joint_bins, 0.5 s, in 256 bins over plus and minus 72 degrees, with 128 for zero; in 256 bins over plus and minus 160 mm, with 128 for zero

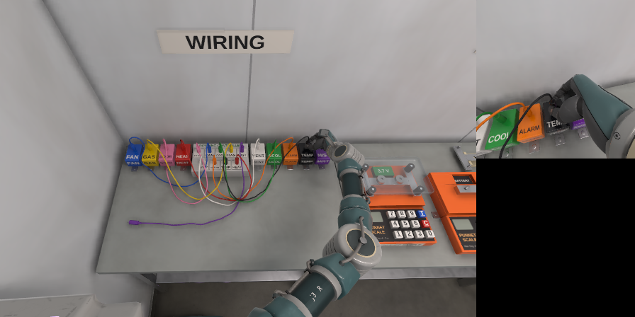R joints 65 53 -73 41 118 -32 7, 717 -462 76, 31 53 -79, 87 -50 1, 2, tips 15 36 124, 16 60 125, 7 45 62, -10 43 55, -22 42 51. Torso joints 687. Base. Camera 114 -176 910, 54 -2 -84, -2 -100 1

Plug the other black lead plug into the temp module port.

127 127 129 127 128 128 127 0 129 136 123 130 121 124 128 128 128 128 128 128 128 128 128 128 128 128 128
